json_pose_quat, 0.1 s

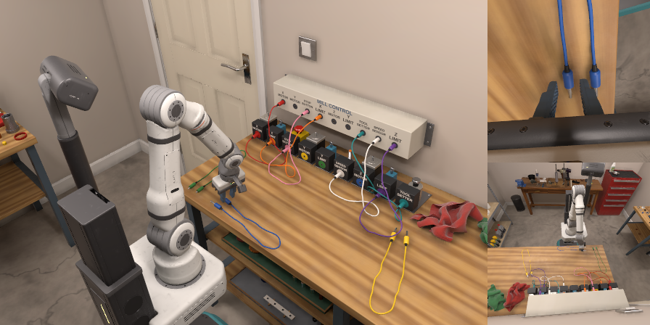R 369 92 36, 5 27 -96, -98 18 0, 30. Base. Camera -434 -910 1110, 54 60 -59, 69 -71 -9
{"arm": {"position": [0.369, 0.092, 0.036], "rotation": [0.106, -0.635, 0.760, 0.089], "gripper": 0.030}, "base": [0.000, 0.000, 0.000]}

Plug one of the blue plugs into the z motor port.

{"arm": {"position": [0.369, 0.091, 0.021], "rotation": [0.106, -0.638, 0.757, 0.089]}}
